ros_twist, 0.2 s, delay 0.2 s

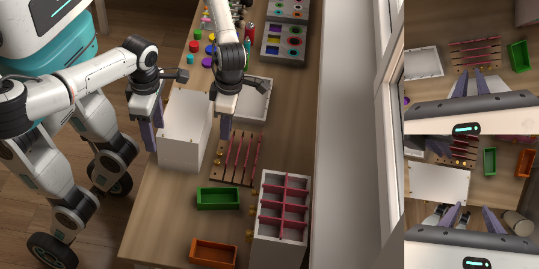R 422 -89 161, 5 2 -100, 25 -97 -1, 66. L 545 66 77, 0 0 -100, 24 -97 0, 22. Base. Camera 871 -745 1090, -28 58 -76, 90 44 0

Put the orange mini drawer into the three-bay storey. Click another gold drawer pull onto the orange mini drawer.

right_twist: {linear: {x: 0.193, y: -0.189, z: -0.083}, angular: {x: 0.00, y: 0.00, z: 0.00}}
right_gripper: {position: 0.066}
left_twist: {linear: {x: 0.003, y: -0.029, z: -0.004}, angular: {x: 0.00, y: 0.00, z: 0.00}}
left_gripper: {position: 0.022}
cmd_vel: {linear: {x: 0.000, y: 0.000}, angular: {z: 0.00}}
